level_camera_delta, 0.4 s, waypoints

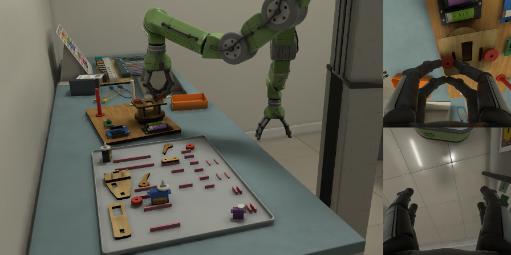R 362 713 1721, 0 100 0, -100 0 -6, 126, tips 18 -74 147, 18 74 147, -18 74 147, -18 -74 147. L -130 387 1358, -3 100 9, -98 -1 -21, 18, tips 19 17 146, 18 -16 145, -18 -7 143, -18 5 142. Base. Camera 1314, -1 36 93, 100 3 0

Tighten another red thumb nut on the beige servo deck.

R500500500500500500500t500500500i500500500m500500500r500500500 L517501495500606500486t500487495i500517493m500507497r500493496 B500500500
